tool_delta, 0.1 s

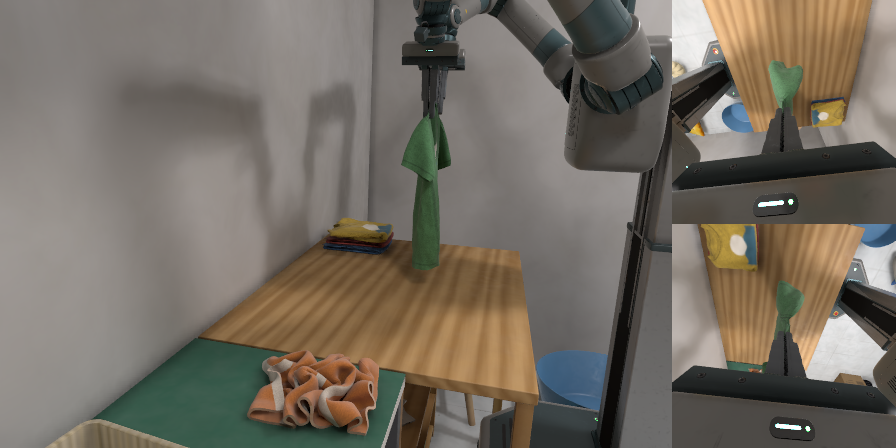R 289 28 1470, -7 97 -23, 96 0 -29, 2. L 230 32 1280, 7 97 23, -96 0 29, 3. Base. Camera 1254, 0 24 97, 100 -1 0

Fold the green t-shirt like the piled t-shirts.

R499500500500500500502 L502501500500500500497 B500500500
